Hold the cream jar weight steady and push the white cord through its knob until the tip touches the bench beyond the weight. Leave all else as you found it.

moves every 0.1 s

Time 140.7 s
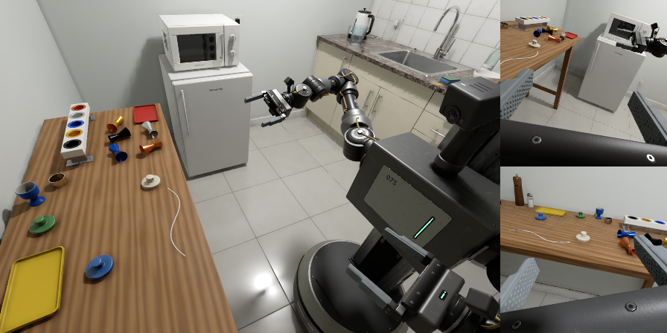C542 R509603438416507447448465578110e615604516 L560599306440507580579495561110e624642219

hold
R500498500 L500498500
R500494500e500494500 L500494500e500494500
R500489500e500488500 L500489500e500489500
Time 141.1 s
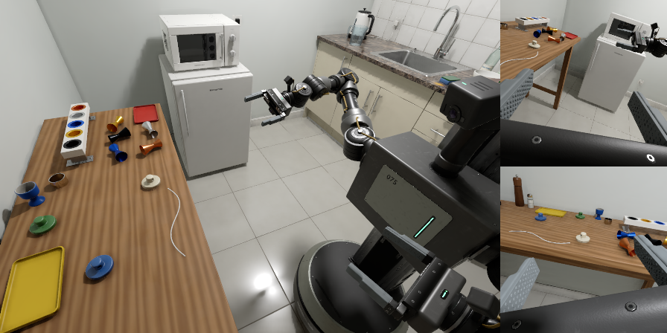C542 R509602438416507447448465578110e615603516 L560597306440507580579495561110e624642219

R501483500e500483500 L501483500e501483500
R501478500e500479500 L501478500e500478500
R500473500e500475500 L500473500e499474500
R500471500e500473499 L500471500e498472500
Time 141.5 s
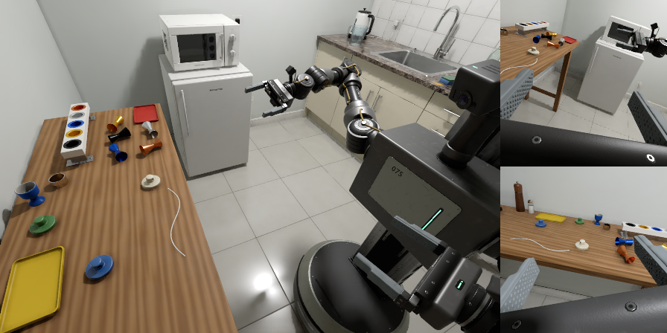C542 R509592438416507447448465578110e615594516 L560588306440507580579495561110e624633219

R500474500e500475499 L500474500e499474500
R500477500e500477500 L500477500e500477500
R500477500e500477500 L500477500e500477500
R500476500e500477500 L500476500e500477500
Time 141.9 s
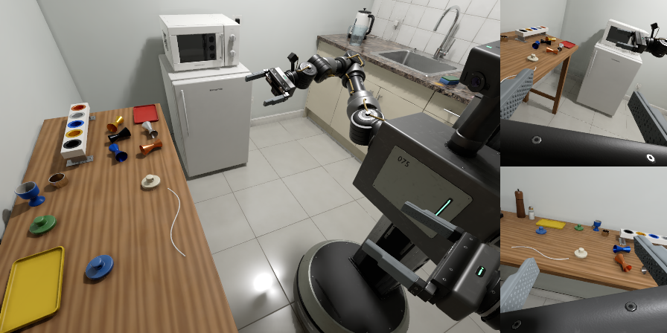C542 R509582438416507447448465578110e615584516 L560578306440507580579495561110e623623218

R500476500e500477500 L500476500e500477500
R500478500e500478500 L500479500e501479500
R500479500e500478500 L500479500e501479500
R500478500e500478500 L500478500e501478500
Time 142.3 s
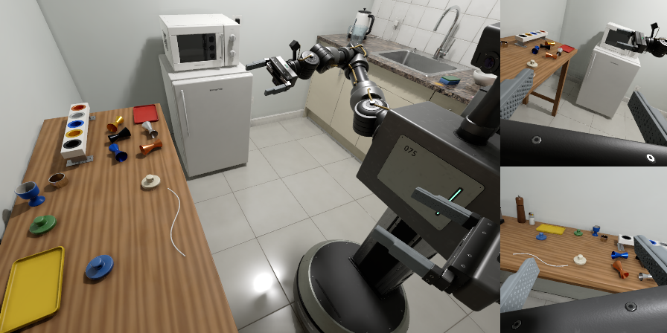C542 R509573438416507447448465578110e615575516 L560569306440507580579495561110e623613218

R500476500e500477500 L500476500e500477500
R500477500e500477500 L500477500e500477500
R500478500e500477500 L500477500e500478500
R500478500e500478500 L500478500e500478500
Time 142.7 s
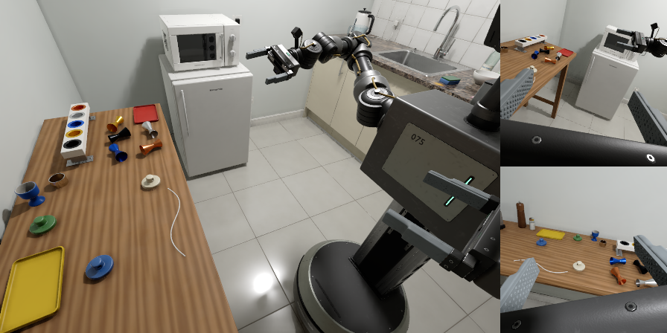C542 R509564438416507447448465578110e615566516 L560559306440507580579495561110e623604218

R500477500e500477500 L500477500e500478500
R501478500e500478500 L500478500e501478500
R501481500e500479500 L501481500e502480500
R500485500e500482501 L501485500e503484500
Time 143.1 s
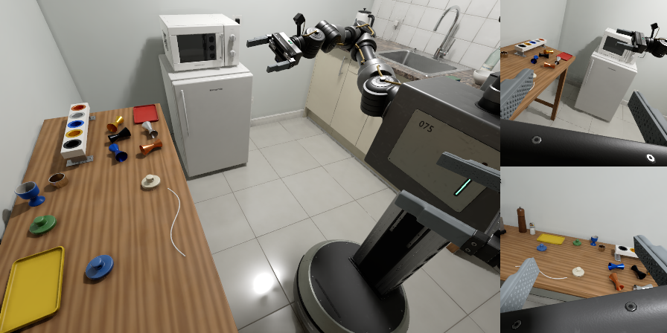C542 R509555438416507447448465578110e615556516 L560551306440507580579495561110e624595218

R500491499 L500491500
hold
hold
hold
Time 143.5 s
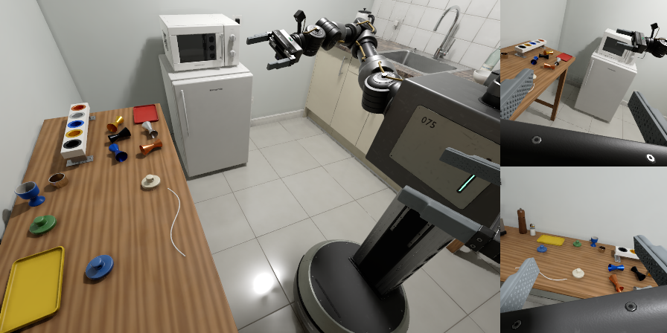C542 R509554438416507447448465578110e615554516 L560549306440507580579495561110e624593219

hold
hold
Re497508502
Re492519504
Re489525505 L500500500
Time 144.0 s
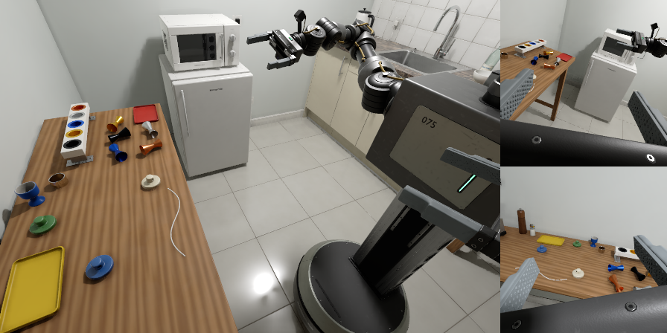C542 R509553438416507447448465578110e614557517 L560549306440507580579495561110e624592219

R500500501e487527504
Re486526503
Re486523502
Re484523501
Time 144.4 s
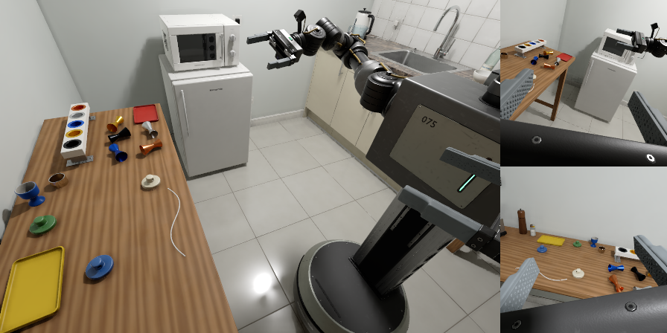C542 R509553438416507447448465578110e609568519 L560549306440507580579495561110e624592219

Re484522501
Re484521499
Re484519499
Re484517498
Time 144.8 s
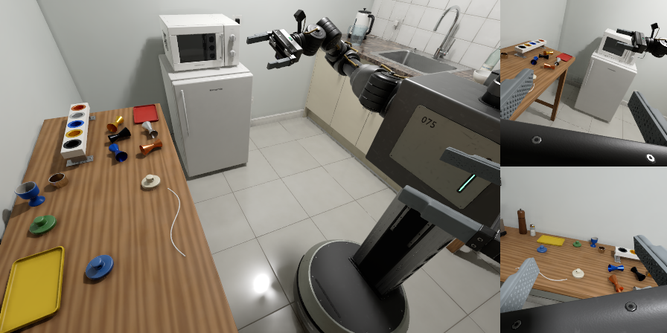C542 R509553438416507447448465578110e602577519 L560549306440507580579495561110e624592219

Re483519498
Re483516497
R496504497500501498460
R488511493501502495460
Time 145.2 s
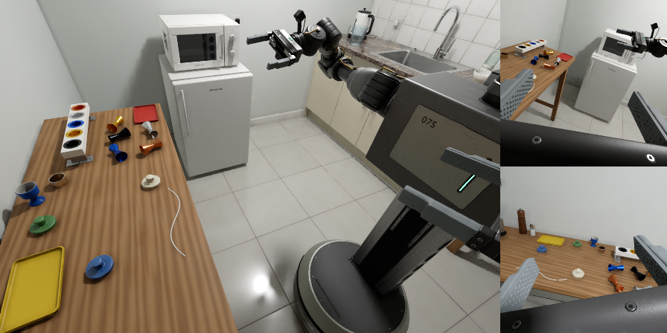C542 R508554438415507447448466578110e596583518 L560549306440507579579495561110e624592219

R479520488501504492460
R470528482501506488460
R464535479502507485468
R462537478502507485500
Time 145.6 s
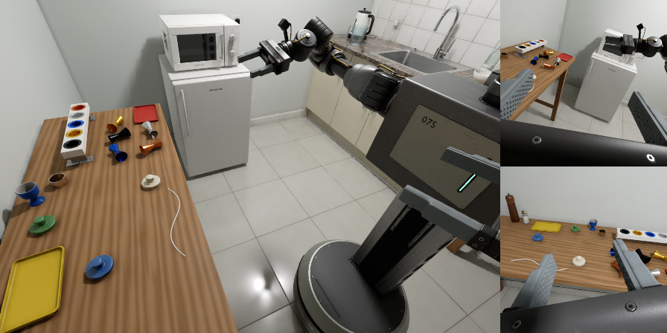C542 R497564431414521453449472581059e581574515 L560549306440507579579495561110e624592219

R462538478502507485500
R463536478502507485500
R464536478502507485500
R464537477502507485500e448490466
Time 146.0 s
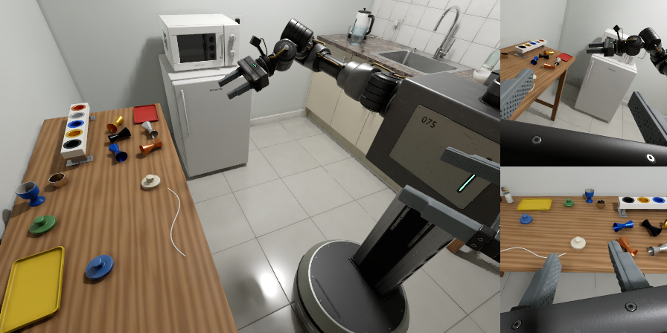C542 R482579423417540462451481585056e558569505 L560549306440507579579495561110e624592219

R464537477502507485500e452489464
R464536478502507485500
R464536479502507485500
R465535479502507485500
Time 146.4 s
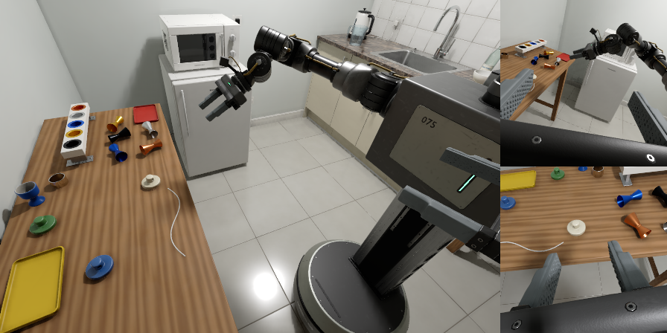C542 R467595413424558471456488589056e539566490 L560549306440507579579495561110e624592219

R465535478502507485500
R465536478502507485500
R466535478502507486500
R466535478502507486500
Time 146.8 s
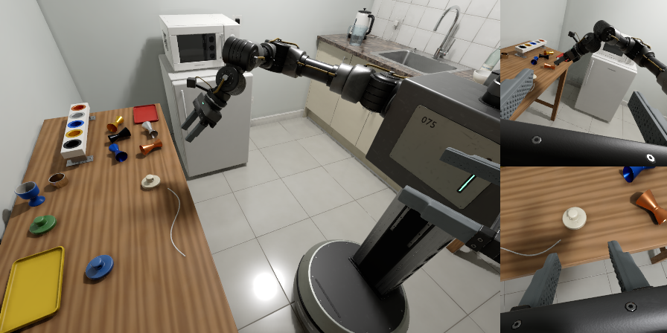C542 R452609405436574479463494593056e525566472 L560549306440507579579495561110e624592219

R465535477502507486500
R465534477501506487500
R467532479501505489500
R471527482501505491500
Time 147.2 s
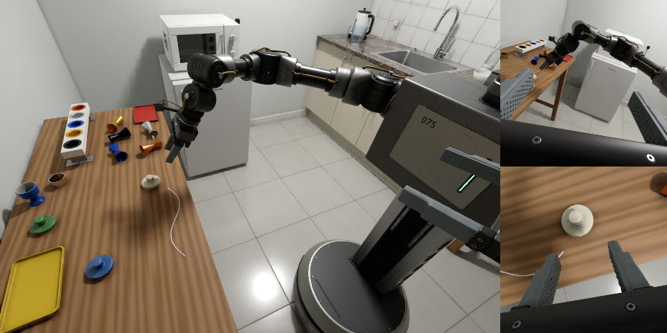C542 R438624396450585485470499596056e515568449 L560549306440507579579495561110e624592219

R477522486501504494500
R483516489500503496500
R489509494500502498500
R495503497500501499500
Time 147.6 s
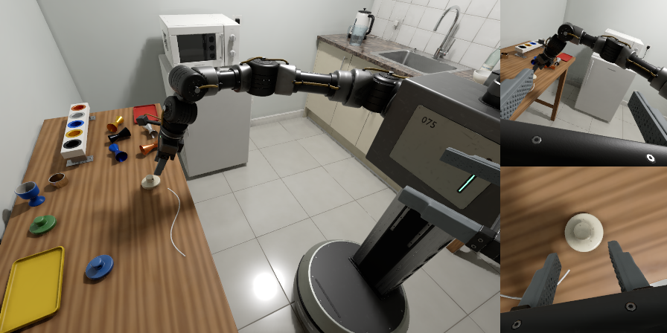C542 R431631391456589488475500597056e512569432 L560549306440507579579495561110e624592219

R498500500
hold
hold
R497503499500499501493
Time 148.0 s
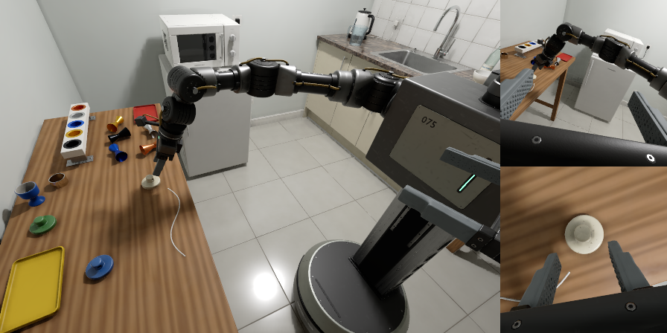C542 R430631391456589488475500597056e512569430 L560549306440507580579495561110e624592219

R493508498
R489514497500499501500
R486517497500498501500
R487517497
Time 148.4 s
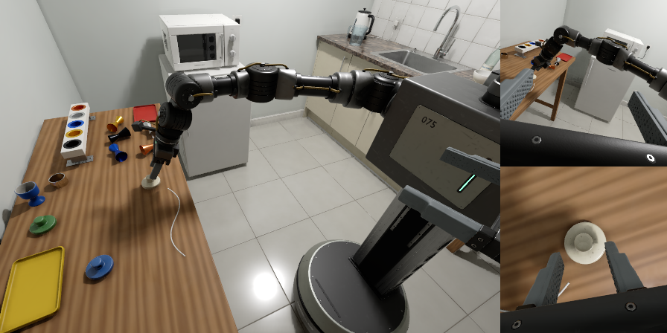C542 R426636390455589488473500596049e512571425 L560549306440507579579495561110e624592219

R490514498
R493511498
R495508499500500501497
R498505500
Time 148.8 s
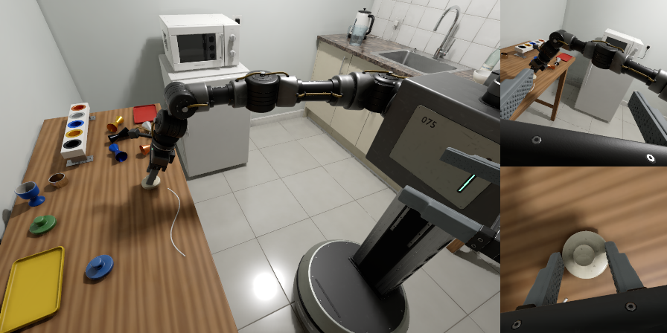C542 R423641389455588487472500596049e512574417 L560549306440507579579495561110e624592219

hold
hold
R500499500500500500493
hold
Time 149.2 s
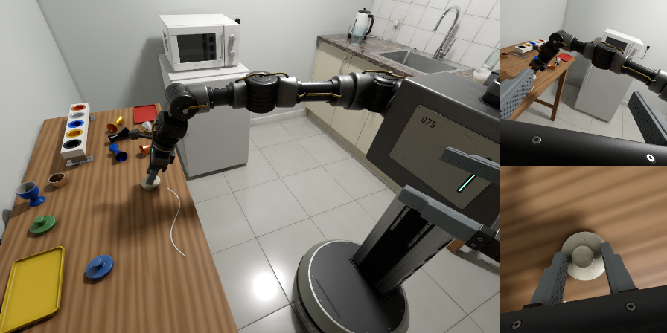C542 R423641389454588487472500596039e512575417 L560549306440507580579495561110e624592219

R500499499500500500493
R500500500
R500500500500500500493
hold
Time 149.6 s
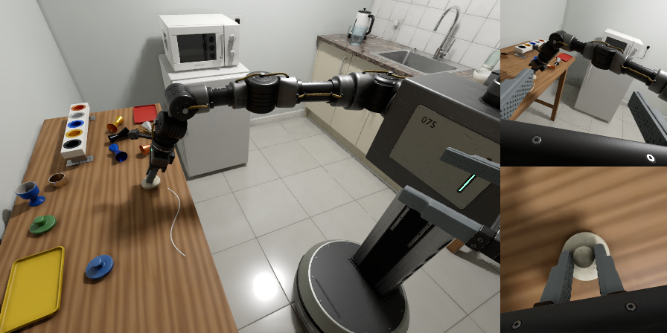C542 R423641389454588487472500596025e512575417 L560549306440507580579495561110e624592219

R500500500500500500493
hold
hold
hold
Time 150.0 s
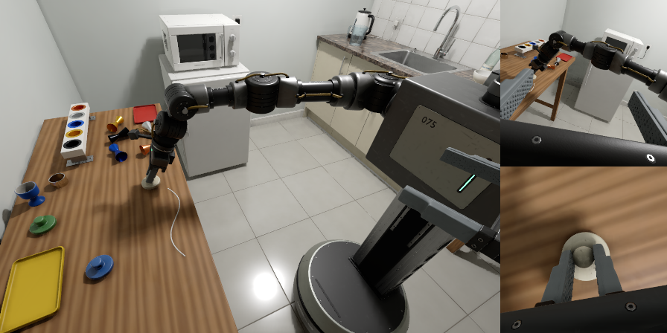C542 R423641389454588487472500596023e512575416 L560549306440507580579495561110e624592219

R504492494500502500493
R509486485500503500504
R516484472500506500500
R524488461500509499500
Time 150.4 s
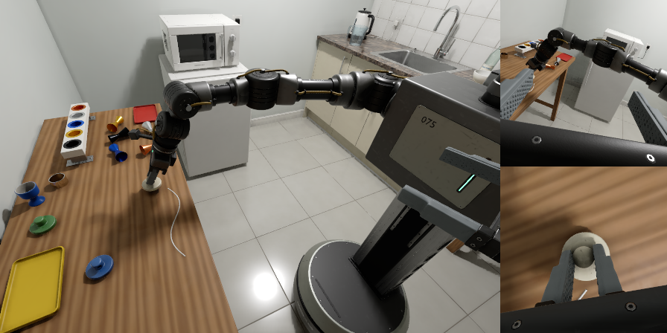C542 R427637381454588490479500598023e512572418 L560549306440507580579495561110e624592219

R527491454500510500500
R527495454500510500500
R527498454500510500500
R528499455500510500500
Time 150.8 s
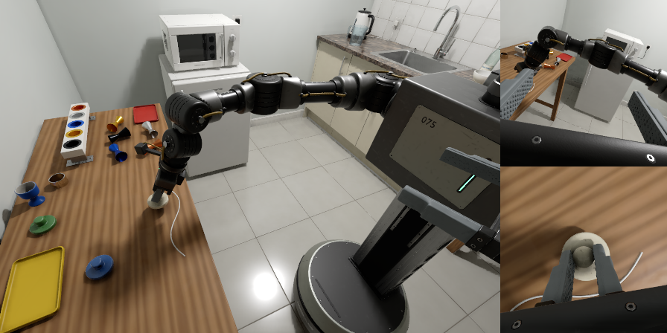C542 R438635362453588497493500600023e513572409 L560549306440507580579495561110e624592219

R528499455500510500500
R528499454500510500500
R528499453500511500500
R527500455500510500500
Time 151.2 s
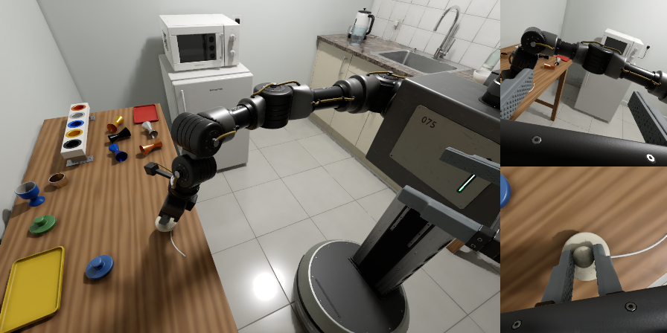C542 R449635343453588504508500600023e518571391 L560549306440507580579495561110e624592219

R524500461500509500500
R521501466500508500500
R517499468500507500500
R515500471500505500500e536498449
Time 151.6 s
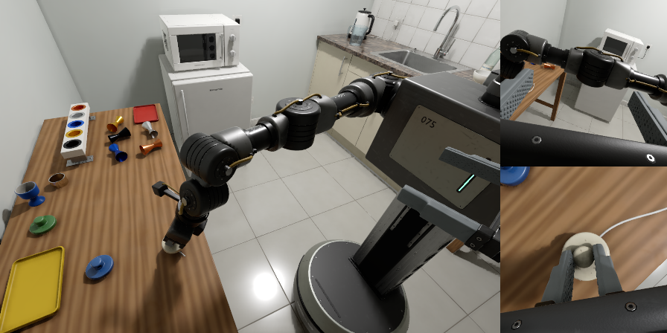C542 R457635329454588508519501598023e530570368 L560549306440507580579495561110e624592219

R515502477501505501500e519499476
R513504481501505500500e506500493
R512504482500505499500e505501494
R511505480500504500500e505506495
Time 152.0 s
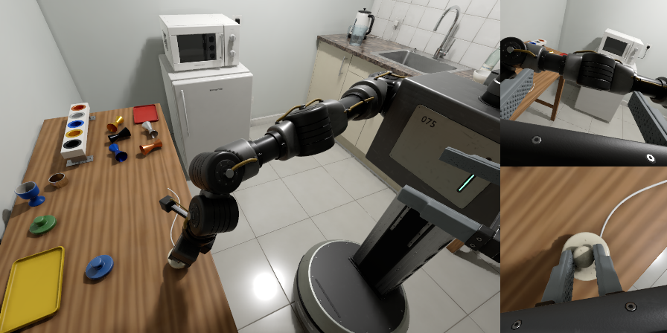C542 R462636322455588512525500597023e536570360 L560549306440507579579495561110e624592219

R512508479500504500500e505510495
R511510483500504500500e503514498
R507511490500503500523
R503509496
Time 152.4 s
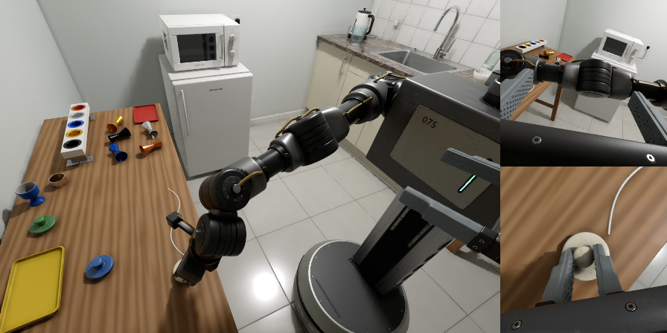C542 R466641315456588515530499595024e538575359 L560549306440507579579495561110e624592219

hold
R500500499
hold
hold
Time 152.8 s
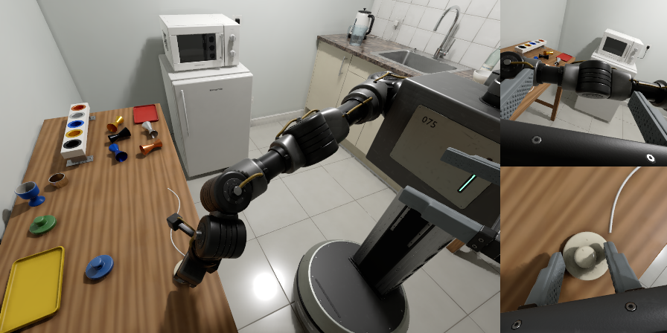C542 R467641314456588515530499595046e538576359 L560549306440507580579495561110e624592219

hold
R502489501499501500500e496497504
R503479503498502500500e492494508
R500474514496507499500e486492515
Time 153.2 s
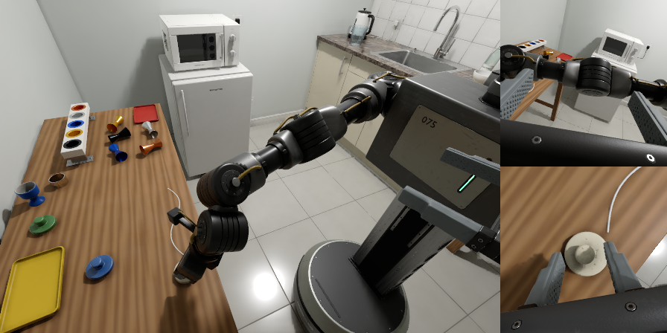C542 R467636315456589514532501595046e536575360 L560549306440507580579495561110e624592219

R496478527495513496500e482494522
R491486535494517494500e479498525
R489494538494518493493e481503527
R488498539494518493500e480507527
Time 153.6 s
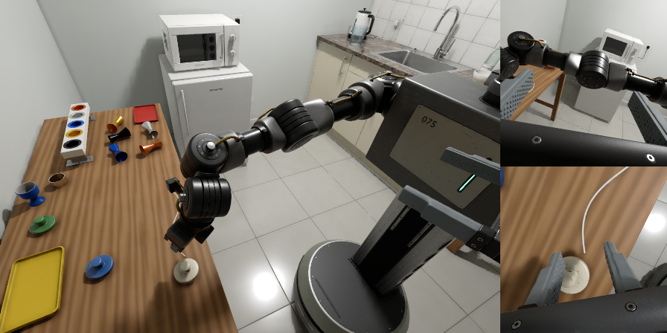C542 R465631327465592515550505586046e529574370 L560549306440507580579495561110e624592219

R488499539494518494500e484509528
R489501538494518494493e486506526
R488501538493518494493e485500526
R488501537494518494493e487501525
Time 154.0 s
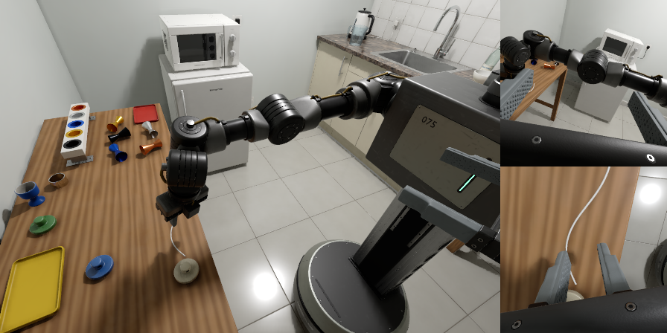C542 R459631345478597513573507568028e522576381 L560549306440507580579495561110e624592219

R488502536494518494493e487504526
R489503534494518494496
R489504533494517494500e490501525
R490505530493517494500e492506522
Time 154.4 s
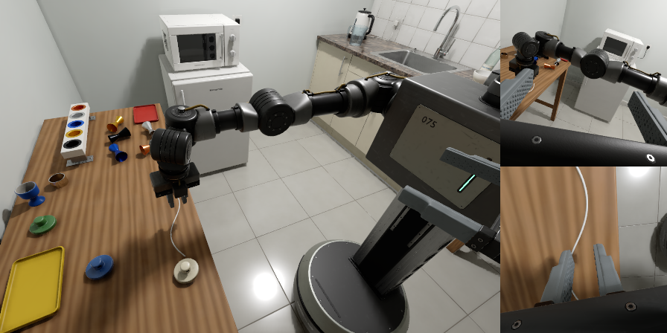C542 R455633358489599508588505547024e518577391 L560549306440507580579495561110e624592219

R491507528493517494500e492506522
R493508521494516495500e495506518
R495510514496513496500e497509511
R497507507497510497500e499509506
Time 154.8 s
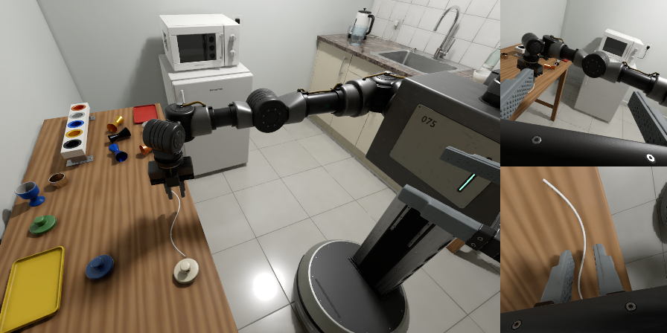C542 R452635366497600502596502528024e516579398 L560549306440507580579495561110e624592219

R499507505498507497500e500511504
R499503503498504499500e499505502
hold
R500500501500500500500
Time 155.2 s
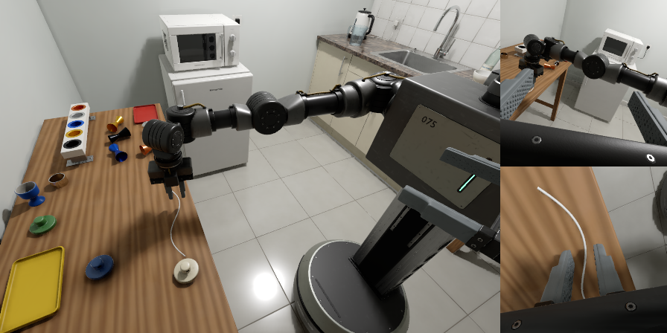C542 R452638367499600500598501522024e515582400 L560549306440507580579495561110e624592219

hold
R500499499
hold
hold
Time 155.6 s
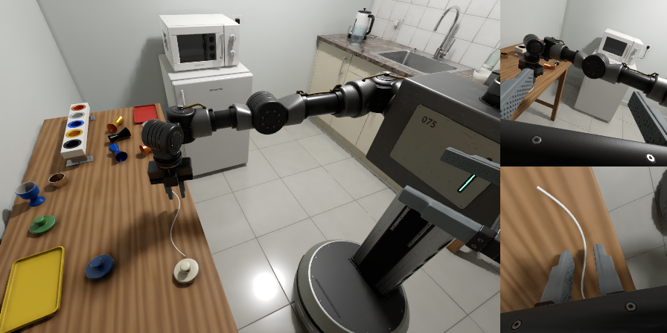C542 R452637367500600500598500522024e515582400 L560549306440507580579495561110e624592219

R500506500500500500493
R500512500
R501517499
R500518499500501500500
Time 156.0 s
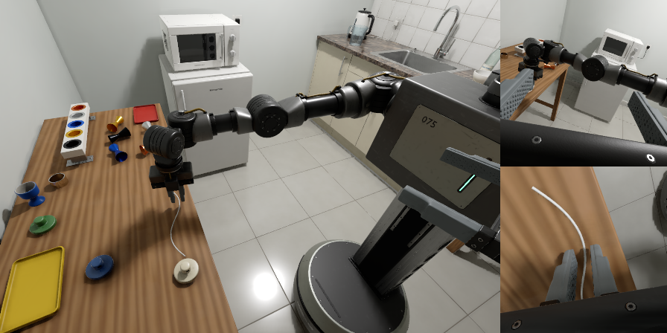C542 R452641367500600500598500522017e516584400 L560549306440507580579495561110e624592219

R500516499
R500512500
hold
R500502500
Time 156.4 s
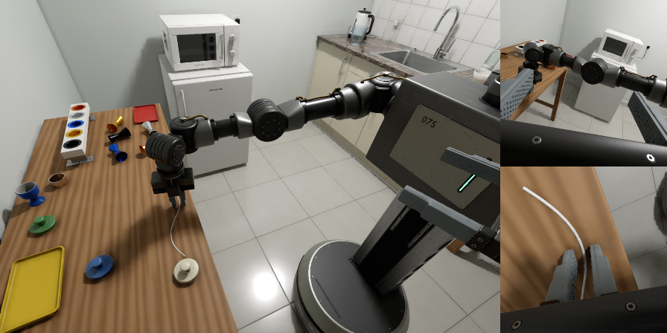C542 R452647367500600500598500521017e516588399 L560549306440507580579495561110e624592219

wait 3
R500501500
R500502500
R500503500
hold
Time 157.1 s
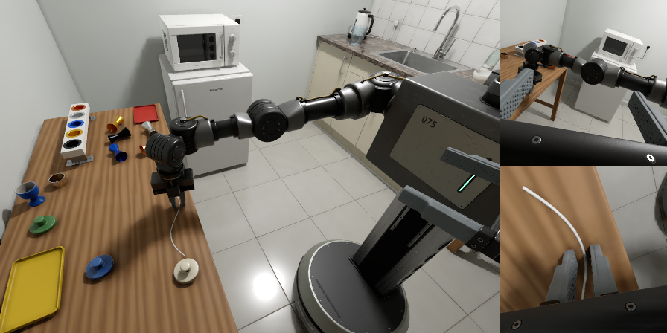C542 R452647367500600500598500521017e516588399 L560549306440507580579495561110e624592219

R501502500
R501503500
R500500500
hold
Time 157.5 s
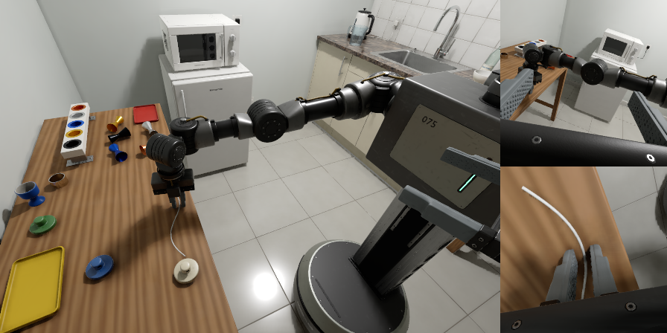C542 R452648367500600500598500521017e516588399 L560549306440507580579495561110e624592219

hold
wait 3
R500500501500500500483
hold
hold
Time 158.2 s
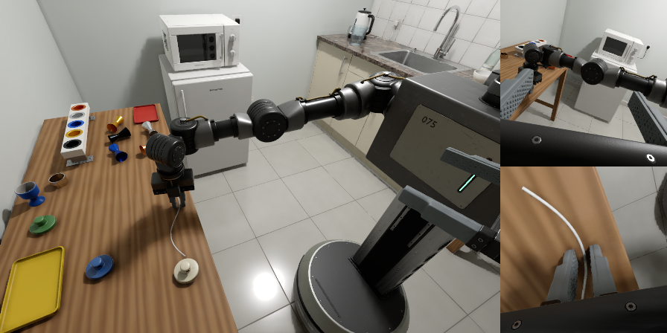C542 R452648367500600500598500521009e516588399 L560549306440507580579495561110e624592219

R501500500
hold
hold
R500500500
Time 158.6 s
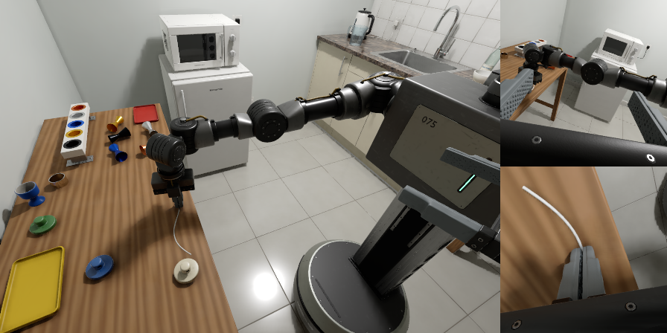C542 R452648367500600500598500521002e516588399 L560549306440507580579495561110e624592219

hold
R500497500500501500500 L498503501500499500460
R499490500500502500500 L493508502499497499460
R498482499499506501500 L487516503499494498460
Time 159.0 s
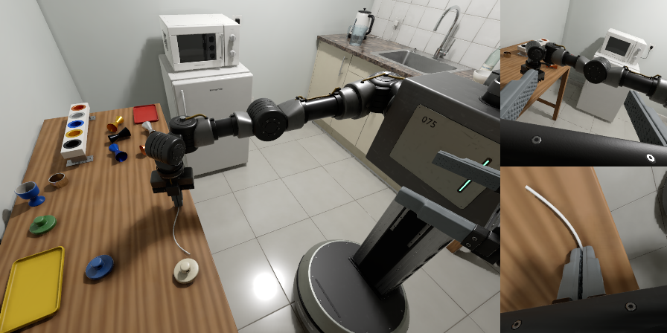C542 R451645367500600500598500519002e516587399 L558551306438508578578495563093e623593219

R497477498498513503500 L480523505499492497460
R496478498498521504500 L476529506498490497460
R494482498496527505500 L474531506498489497460
R493487497495531505500 L474531505498489496460
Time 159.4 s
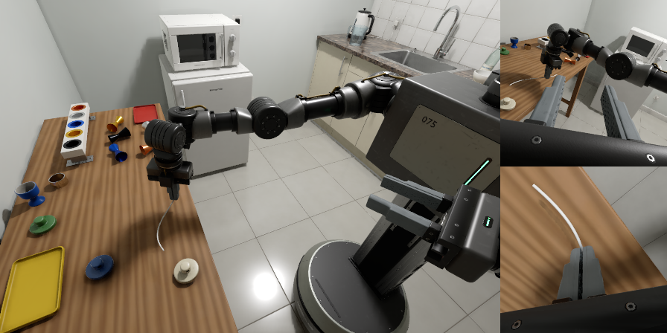C542 R449637366493600497599507488002e516586400 L548563308428512568568493573035e619597222

R493492497494534505500 L475530505498489496460
R493495495492536505500e506525494 L475530506498489497472
R494499493491536505500 L475530506498489497500
R495501491491536504500 L475530505498489496500
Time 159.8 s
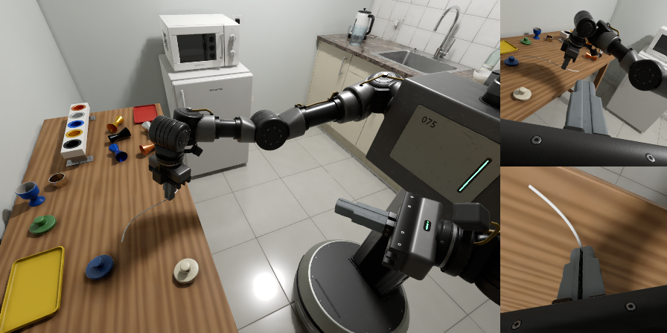C542 R447635363483598492580509440002e518595398 L538575311419518556556492583000e612602228

R496500490491536503500 L475530505498488496500
R497500489490535502500 L476530505498489497500
R498500488489535501500 L476530505497489497500
R499500487489535500500 L475530505498489497500
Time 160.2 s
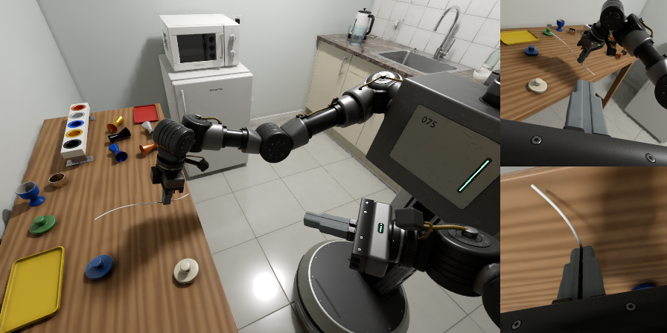C542 R445635359475596488540499408002e522604394 L527588313412523542542493591000e604608235

R500500486489535499500 L475530505498489497500
R501500486489535498500 L476531505498489496500
R502500486489534497500 L476529504498489496500
R503499486490534496500 L476529504498489497500
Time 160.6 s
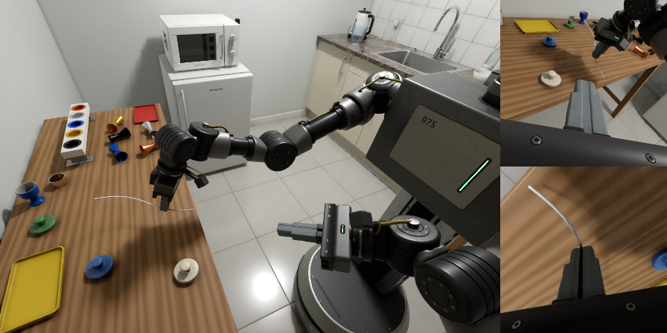C542 R446635353472595486491483402002e525609391 L517600315409529528527493596000e598615245

R505500487490534495500 L476529504498489497500
R506500486490534495500 L475530505498489497500
R507500486491534494500 L475529504498489497500
R507500487492534493500 L476529504498489497500
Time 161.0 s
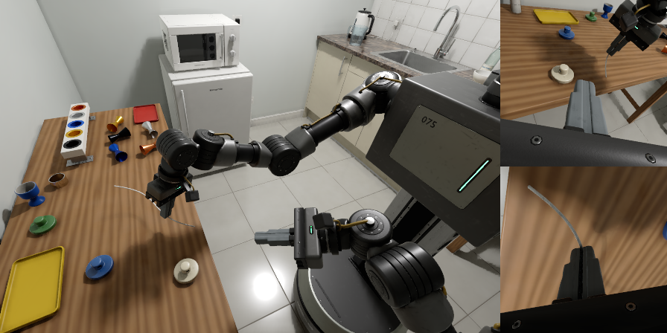C542 R448635347474596487445474421002e527610387 L507612317407534513512495599000e597626256

R508499488492535492500 L475529503498489497500
R508501489493535491500 L475528502499490498500
R509504491494535491500 L474526500499491498500
R509506492495534491500 L473526498498491498500
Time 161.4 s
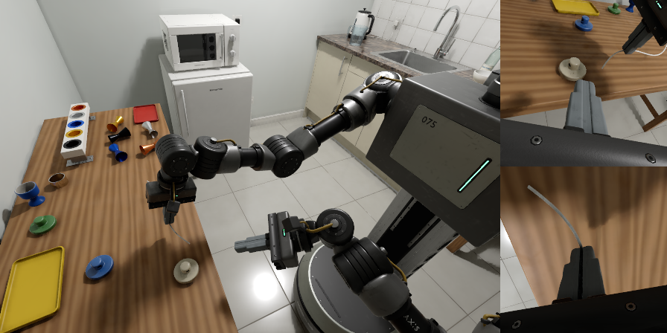C542 R451636343479597488414476455002e528608383 L498623318407538501500497600000e593624258

R509507493496532491500 L471524498498492498500
R508506493497529492500 L472522497499493499500
R507507494499524493500 L474518496499494499500
R506506496500519495500 L479513495
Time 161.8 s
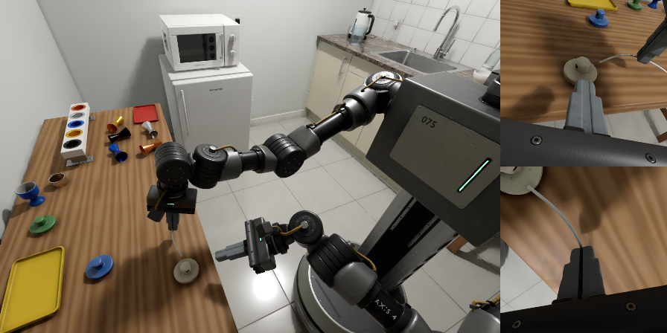C542 R455639340487599492401487498002e529605380 L485633317409540490489500599000e586618263

R504505498500513496500 L484509496500497500500
R502503499500507498500 L490505498
L495502500500499500500
hold
